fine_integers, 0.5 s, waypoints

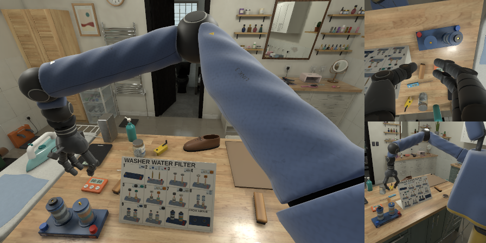R 685 232 288, 1 1 -100, 49 87 1, 38, tips 0 -31 176, 15 30 178, -15 30 178. Base. Camera 145 -24 781, 83 -22 -51, -25 -97 0
68549,23208,28800,7936,30283,197,3832,0,-3092,17633,1517,2979,17777,-1517,3002,17821,0,0,0

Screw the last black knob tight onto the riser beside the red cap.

69003,5261,33724,4830,31022,124,3968,0,-3057,17623,1517,2981,17771,-1517,3036,17816,-2,0,-2
